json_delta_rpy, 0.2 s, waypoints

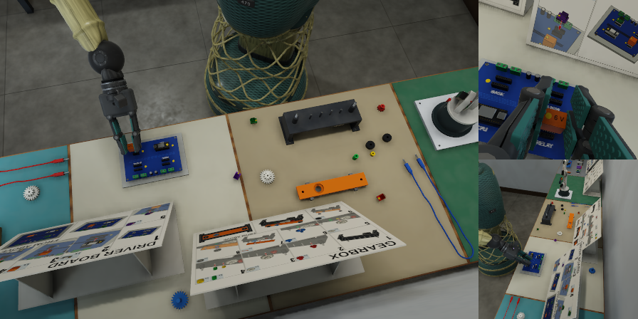R 801 -102 76, 66 46 -59, 57 -82 0, 23. Base. Camera 1025 302 924, -33 -12 -94, -38 93 1

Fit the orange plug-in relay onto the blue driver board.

{"arm": {"position": {"x": 0.0, "y": -1.4, "z": -8.3}, "rotation": {"roll": 0.1, "pitch": 0.0, "yaw": 0.0}, "grip": 0.00}}
